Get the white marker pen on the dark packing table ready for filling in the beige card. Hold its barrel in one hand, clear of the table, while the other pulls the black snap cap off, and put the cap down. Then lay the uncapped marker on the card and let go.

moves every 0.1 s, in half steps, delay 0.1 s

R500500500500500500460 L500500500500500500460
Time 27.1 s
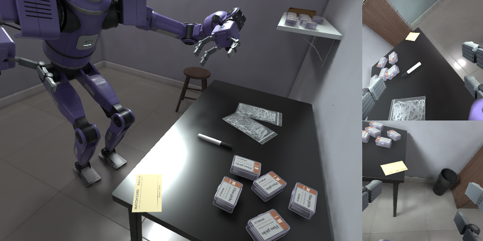C534 R423557346568551448442494419128e299523398 L538559450459548422429537560128e520563562

R506502501500498496460 L502502496502498501460
R515506505500498489460 L504502491505496504460
R534512508502494481500 L509504484510494507460
R551518514503490473500 L514508478516490509460
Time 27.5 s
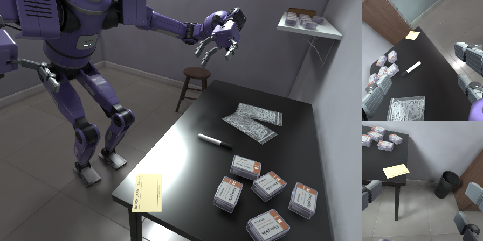C534 R426558347571548449443497418126e299525398 L538559449459549423427534560102e520562561

R568522519505488469460 L517510472518488513460
R583524526505484469460 L518508469520486513460
R592526530504482476460 L521508468520486513460
R595526531507484484468 L520508470520486513464
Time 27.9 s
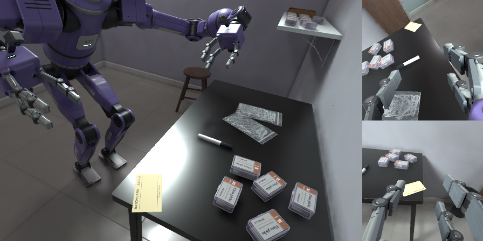C534 R442563351585532458453512413062e304539391 L542561442461557427419518557074e525556556

R598526535508484492500e575532430 L520508470520486513500
R598526535509484500500e585504426 L521508468521486512500
R584522528508486506500e582476434 L517508471517486510500
R565518522507488510500e570450446 L513506480512490508500
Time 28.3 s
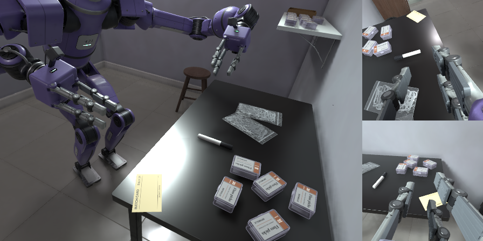C534 R463568359591530470464519409032e321546376 L546563435462564433413501549046e530552547

R552514521507490510500e565446457 L511504485510492507500
R549514517506492511500 L512502483510492507500
R546514514506494511500e560472468 L510504483510492507500
R543512512505496513500e552500473 L509506484510492507500
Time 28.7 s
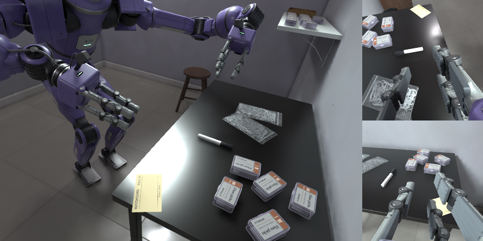C534 R475572363590538478469521407032e336537365 L549564431463567436410491543046e532551540

R542512514505494513500e552524477 L508504486508494506500
R544512515507494514500e555536479 L508502486508494506500
R551516518509494519500e569554478 L511504481512492508500
R566520525510492526500e596560475 L516506474517488512500
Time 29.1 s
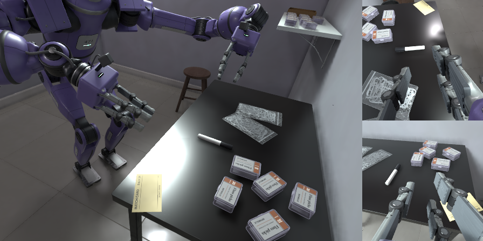C534 R485575366586548483470522407032e347542360 L551565428463570439409484537046e533550534

R574524531513490530500 L517508471520486513500
R571522532514492532500 L520510470520486513500
R564518528514494532500 L518508469520486513500
R560518527514494532500 L516510470520486513500
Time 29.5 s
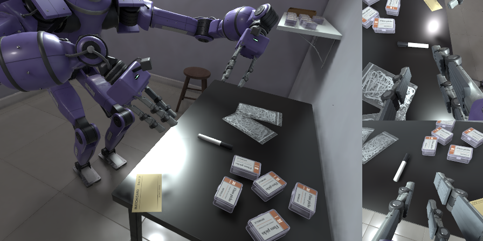C534 R501580373573568494470524408032e372552355 L555567421460575447408469525046e535548523

R557520525514494532500 L514512469521486512500
R553520523511496533500 L516514470521486512500
R549518522511496533500 L514514469520486513500
R548518521514498532500 L512514468520486513500
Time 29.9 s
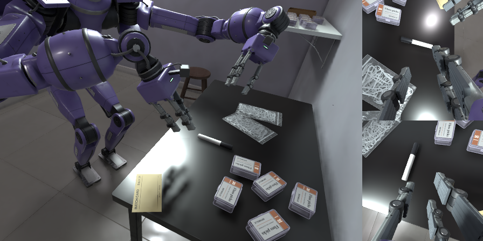C534 R514585379550586506467525409032e404553357 L559570414457579456411455507046e535544505

R546518520514498532500 L511514470521486512500
R543518521512498532500 L508516471521486512500
R541516520512500532500 L508516473518486513500
R538516519510500531500e589472542 L505516474517488510500
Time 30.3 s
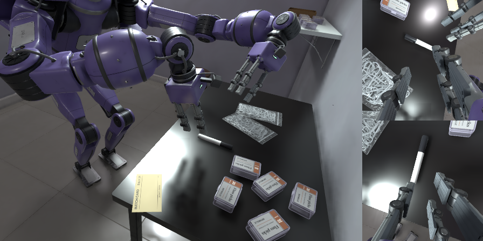C534 R523589383529594516463526411032e421551363 L561573408453580463416447492046e534541493

R531514514508500526500e574472540 L503514479514490508500
R522510510507500518500 L502510486511492505500
R512506508506500511500 L501506492
R505502502 L500502496502498501500
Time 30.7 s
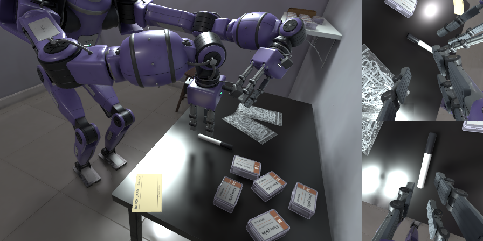C534 R529592386511597523458526413032e439546373 L561576404451581468420444481046e529537480

hold
hold
hold
R502516501500500500495
